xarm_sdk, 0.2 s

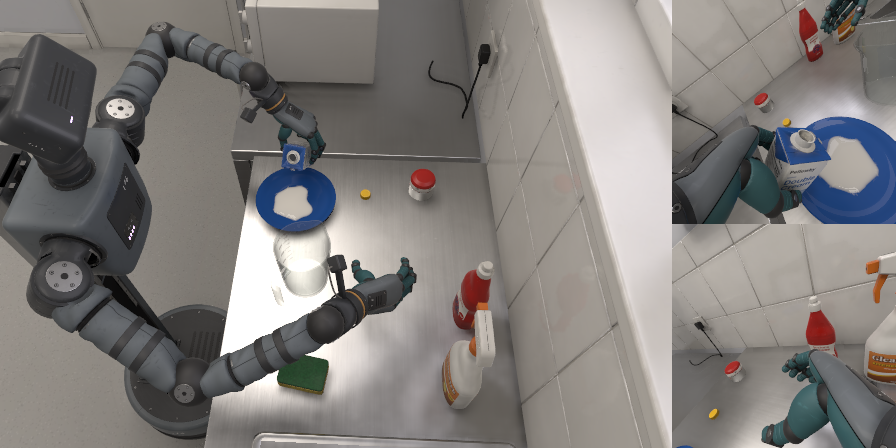R 606 -44 145, -3 82 -58, 100 4 0, 81, tips 15 -1 124, 21 95 126, 4 95 126, -12 95 122, -27 96 106. L 415 282 91, -2 -13 -99, -98 18 0, 48, tips 16 -14 124, 24 -77 126, 6 -77 125, -10 -43 56, -22 -42 51. Camera 545 -541 1059, -3 54 -84, 100 5 -1
right.set_servo_cartesian([606.0, -44.2, 145.0, -180.0, -54.8, 92.1])
right.set_gripper_position(714)
right.move_thumb(14.8, -0.9, 124.4)
right.move_index(21.5, 94.7, 125.8)
right.move_middle(4.1, 94.8, 125.6)
right.move_ring(-12.4, 95.0, 122.0)
right.move_little(-27.2, 95.5, 106.4)
left.set_servo_cartesian([414.7, 282.1, 90.8, -180.0, -7.3, -100.2])
left.set_gripper_position(427)
left.move_thumb(15.6, -13.7, 124.5)
left.move_index(24.0, -76.8, 125.7)
left.move_middle(6.0, -77.0, 125.5)
left.move_ring(-10.3, -42.9, 56.0)
left.move_little(-22.0, -41.8, 51.0)

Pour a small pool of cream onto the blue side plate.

right.set_servo_cartesian([606.0, -44.4, 145.0, -180.0, -54.9, 92.1])
right.set_gripper_position(713)
right.move_thumb(14.6, -0.8, 124.4)
right.move_index(21.5, 94.8, 125.7)
right.move_middle(4.2, 95.1, 125.5)
right.move_ring(-12.4, 95.4, 121.9)
right.move_little(-27.3, 96.0, 106.4)
left.set_servo_cartesian([414.4, 283.5, 81.1, -180.1, 1.8, -100.2])
left.set_gripper_position(298)
left.move_thumb(19.3, -57.1, 110.3)
left.move_index(22.0, -53.3, 120.3)
left.move_middle(5.2, -53.4, 117.4)
left.move_ring(-10.7, -42.5, 55.6)
left.move_little(-21.6, -41.8, 51.0)
